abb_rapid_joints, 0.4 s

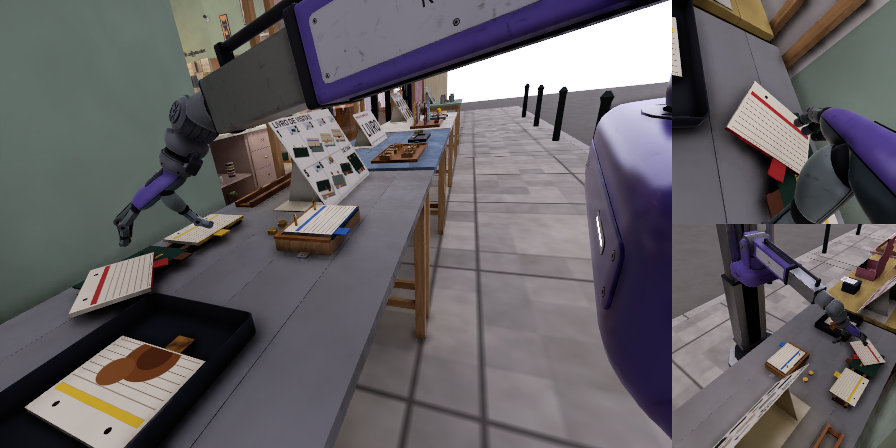R joints 1 81 171 30 -56 -68, 771 73 895, 11 -10 -99, 60 80 -1, 93, tips 15 -28 111, 22 122 107, 4 123 111, -12 123 108, -30 117 86. Torso joints 700. Base. Camera 176 306 1107, 57 -73 -39, -81 -57 -12
MoveAbsJ [0.5,80.9,171.0,29.8,-55.5,-68.2], vmax, fine, tool0;
g_MoveTo 93.1;
Set_thumb [14.9,-28.3,111.1];
Set_index [21.6,121.5,107.0];
Set_middle [3.8,122.8,110.9];
Set_ring [-12.1,122.7,108.0];
Set_little [-29.7,117.0,85.7];
Set_torso [700.3];
Set_base [0.0,0.0,0.0];

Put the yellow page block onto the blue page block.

MoveAbsJ [4.6,81.7,232.6,19.1,-48.6,-47.2], vmax, fine, tool0;
Set_thumb [14.7,-28.5,111.7];
Set_index [21.5,121.8,107.2];
Set_ring [-12.0,122.9,107.5];
Set_little [-29.7,117.2,85.6];
